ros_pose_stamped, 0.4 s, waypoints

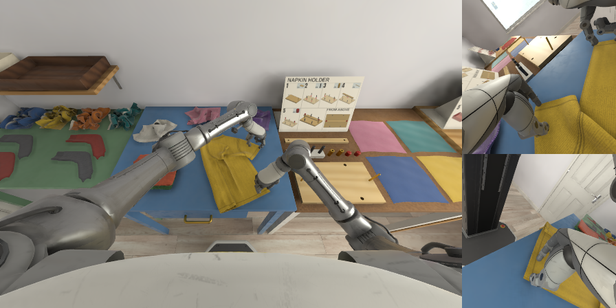R 400 -148 804, 0 0 -100, -38 93 0, 17, tips 15 27 134, 16 74 135, 7 47 80, -11 44 71. L 648 -130 804, -1 0 -100, 21 98 0, 24, tips 14 -22 134, 16 -76 136, 7 -47 80, -11 -43 72. Base. Head 0 54. Camera 129 -2 1450, 58 0 -81, 0 -100 0
right_pose: {position: {x: 0.4005, y: -0.1477, z: 0.8040}, orientation: {x: 0.192, y: -0.981, z: 0.000, w: 0.002}}
right_gripper: {position: 0.0171}
right_thumb: {thumb_x: 0.0147, thumb_y: 0.0270, thumb_z: 0.1341}
right_index: {index_x: 0.0165, index_y: 0.0736, index_z: 0.1351}
right_middle: {middle_x: 0.0068, middle_y: 0.0469, middle_z: 0.0800}
right_ring: {ring_x: -0.0109, ring_y: 0.0435, ring_z: 0.0709}
left_pose: {position: {x: 0.6476, y: -0.1304, z: 0.8039}, orientation: {x: -0.107, y: -0.994, z: -0.001, w: 0.005}}
left_gripper: {position: 0.0236}
left_thumb: {thumb_x: 0.0139, thumb_y: -0.0218, thumb_z: 0.1339}
left_index: {index_x: 0.0164, index_y: -0.0763, index_z: 0.1358}
left_middle: {middle_x: 0.0066, middle_y: -0.0470, middle_z: 0.0804}
left_ring: {ring_x: -0.0110, ring_y: -0.0433, ring_z: 0.0715}
base: {forward: 0.0000, left: 0.0000, turn_left: 0.000}
head: {pan: 0.001, tilt: 0.943}

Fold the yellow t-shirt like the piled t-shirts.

right_pose: {position: {x: 0.4008, y: -0.1472, z: 0.8035}, orientation: {x: 0.194, y: -0.981, z: 0.000, w: 0.002}}
right_gripper: {position: 0.0191}
right_thumb: {thumb_x: 0.0140, thumb_y: 0.0250, thumb_z: 0.1340}
right_index: {index_x: 0.0166, index_y: 0.0762, index_z: 0.1358}
right_middle: {middle_x: 0.0058, middle_y: 0.0472, middle_z: 0.0803}
right_ring: {ring_x: -0.0109, ring_y: 0.0435, ring_z: 0.0719}
left_pose: {position: {x: 0.6477, y: -0.1311, z: 0.8029}, orientation: {x: -0.108, y: -0.994, z: -0.001, w: 0.003}}
left_gripper: {position: 0.0124}
left_thumb: {thumb_x: 0.0142, thumb_y: -0.0321, thumb_z: 0.1320}
left_index: {index_x: 0.0174, index_y: -0.0641, index_z: 0.1328}
left_middle: {middle_x: 0.0066, middle_y: -0.0470, middle_z: 0.0774}
left_ring: {ring_x: -0.0110, ring_y: -0.0433, ring_z: 0.0685}
base: {forward: -0.0001, left: 0.0000, turn_left: 0.000}
